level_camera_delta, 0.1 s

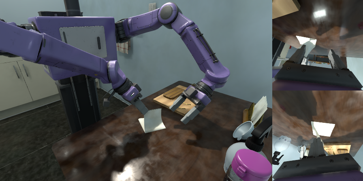R 27 332 473, 58 81 3, -42 27 87, 1. L 172 347 466, -68 71 -21, 29 0 -96, 78. Base. Camera 419, -1 45 89, 100 1 0

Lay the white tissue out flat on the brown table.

R506488475525510496499 L500500500 B500500500
